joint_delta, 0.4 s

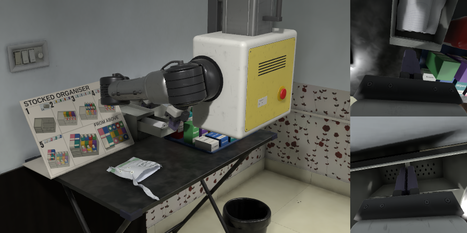R joints 68 31 -81 54 61 -50 30, 741 -299 816, 50 0 -87, 1 -100 0, 2. L joints 76 -5 -102 95 54 -86 105, 422 -146 853, 37 0 -93, 0 -100 0, 0. Torso joints 312. Base. Camera -679 1087 1467, 63 -71 -33, -75 -66 -1

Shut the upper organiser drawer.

R500500500499501499500501 L482485438503402502562501
